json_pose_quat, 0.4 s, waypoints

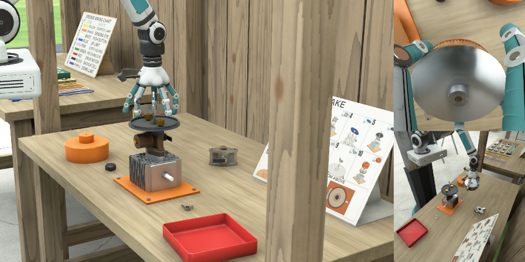R 531 184 905, -1 0 -100, 82 57 -1, 120, tips 0 -70 147, 90 -29 145, 39 54 147, -39 54 147, -89 -29 146. Base. Camera 31 -1671 1395, 32 91 -28, 94 -33 0
{"arm": {"position": [0.531, 0.184, 0.905], "rotation": [0.003, -0.461, -0.887, 0.003], "gripper": 0.120, "thumb": [0.000, -0.070, 0.147], "index": [0.090, -0.029, 0.145], "middle": [0.039, 0.054, 0.147], "ring": [-0.039, 0.054, 0.147], "little": [-0.089, -0.029, 0.146]}, "base": [0.000, 0.000, 0.000]}

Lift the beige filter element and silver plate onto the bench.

{"arm": {"position": [0.535, 0.202, 0.814], "rotation": [0.001, -0.480, -0.877, 0.000], "gripper": 0.105, "thumb": [0.000, -0.058, 0.147], "index": [0.090, -0.030, 0.145], "middle": [0.033, 0.045, 0.147], "ring": [-0.032, 0.044, 0.147]}}
